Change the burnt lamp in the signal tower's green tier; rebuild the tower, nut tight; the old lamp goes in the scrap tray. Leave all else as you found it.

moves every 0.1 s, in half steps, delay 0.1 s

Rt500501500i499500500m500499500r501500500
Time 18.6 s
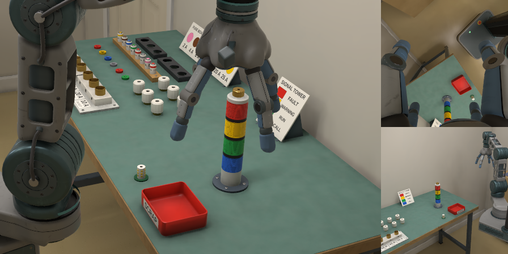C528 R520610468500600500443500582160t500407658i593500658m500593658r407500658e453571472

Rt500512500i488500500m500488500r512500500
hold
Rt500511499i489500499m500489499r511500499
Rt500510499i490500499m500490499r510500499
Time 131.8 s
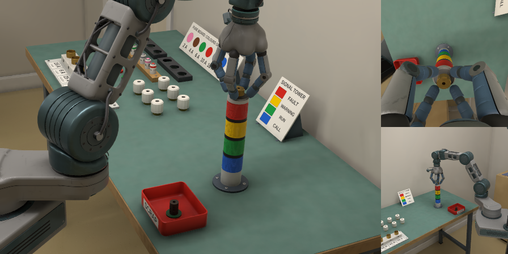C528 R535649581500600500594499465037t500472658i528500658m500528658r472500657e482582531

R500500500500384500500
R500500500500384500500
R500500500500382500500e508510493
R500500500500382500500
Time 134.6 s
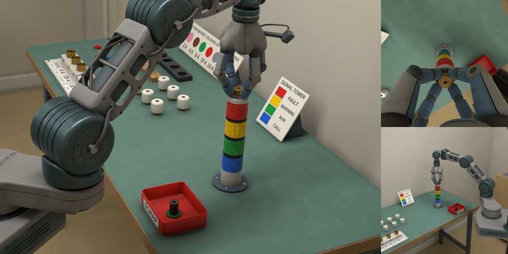C528 R535648581500600500411500454025t500480659i523500658m500524659r479500658e490592527

R498500501500612500500t500511494i482500492m500479491r515500492e480490502
R498498501500618500500t500513493i480500490m500478489r518500491
R498498501500618500500r517500491
R499498502500616500500m500479490e488476508
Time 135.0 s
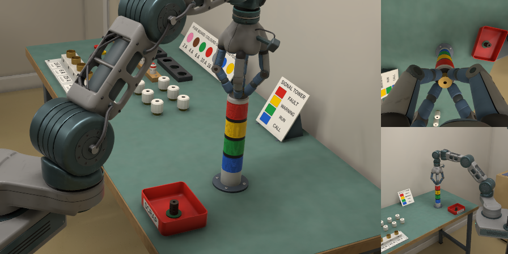C528 R535648581499600500404499528022t500481658i521500657m500522658r480500657e486589528

R499498502500618500500m500480490
R499498502500618500500
R499498502500616500500
R499498502500616500500
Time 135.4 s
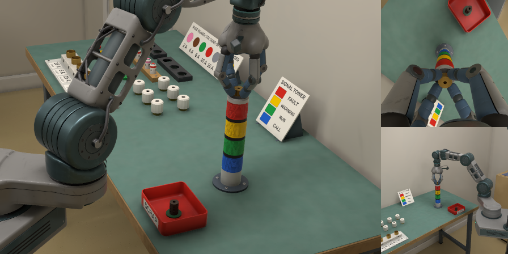C528 R535648580500600501460499592022t500481658i521500657m500521658r480500657e484585529

R499498504500618500500
R499498504500618500500e495496506
R499498504500618500500
R499498504500618500500
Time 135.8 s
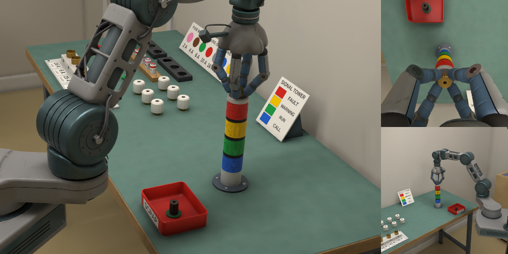C528 R534648580500600500544500590022t500481658i521500657m500521658r480500657e483583530

R501498504500616500500
R501498504500616500500e497496505
R501498504499618498500
R501498504499618498500
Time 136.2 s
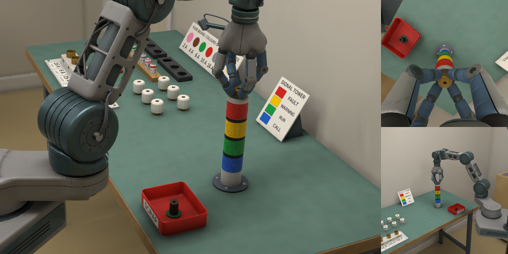C528 R534648580500600500597500525022t500481658i521500657m500521658r480500657e482582531

R501498504502618499500
R503498503502618499500
R503498503500618500500e499500504
R502500501500618500500
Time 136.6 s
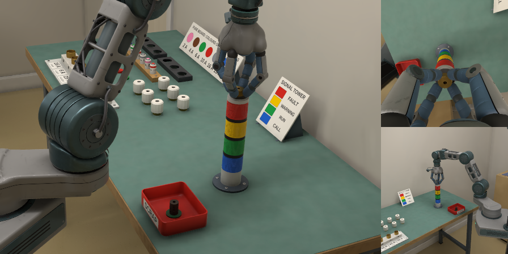C528 R534648581500600500581500441022t500481657i521500657m500521658r480500657e480580533

R502500501500616500500
R502498501500616500500t500510496i486500494m500484493r513500494
R502498501499618498500t500503499i495500498m500495498r504500498
R502500499499610498500t500499500i501500500m500501500r499500500e495498504
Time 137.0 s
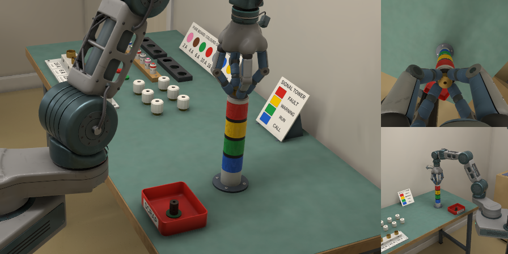C528 R534648581499600499508499400022t500481657i521500657m500522658r480500657e480580534

R500500500500570500500t500497500i503500500m500503500r497500500
R500500500500518500500t500495500i505500500m500504500r495500500
R500500500500456500500t500492500i507500500m500506499r492500500
R498500501500408500500i504500500m500504499r494500500
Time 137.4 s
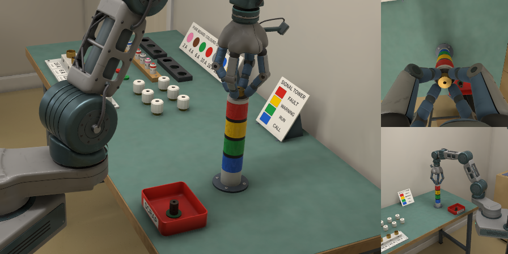C528 R535648581500600499458499409028t500477658i524500658m500525658r476500657e479579535

R500500500500386500500t500497500m500502499r498500500
R500500500500382500500
R500500500500382500500
R502498499500382500500
